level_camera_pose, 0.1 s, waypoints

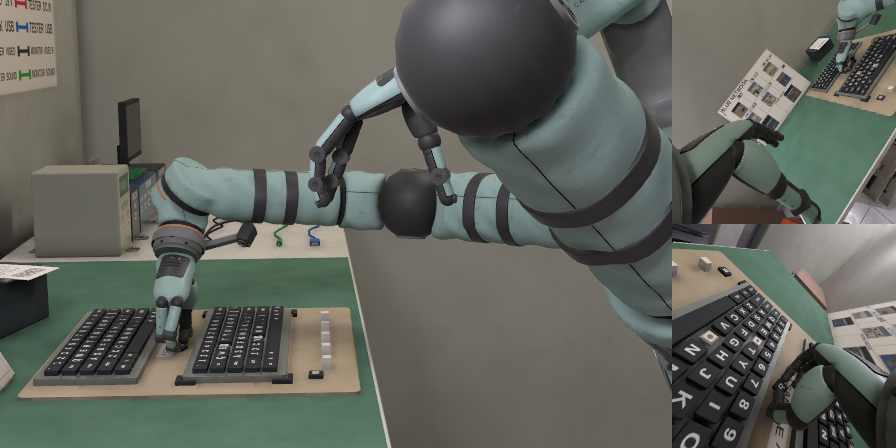R -192 359 1227, 0 100 0, -17 0 -99, 6, tips 14 26 91, 15 51 92, 5 36 62. L 39 119 853, 0 100 0, 98 0 -17, 81, tips 13 10 103, 18 -89 104, 3 -90 105. Base. Camera 1183, 0 17 99, 100 1 0
R452590557500600500483500401006t500500500i500500500m500500500 L510530463500600500598500483081t500500500i500500500m500500500 B500500500

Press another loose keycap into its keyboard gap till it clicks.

R452590557500600500483500401005t500499499i500499499m500500499
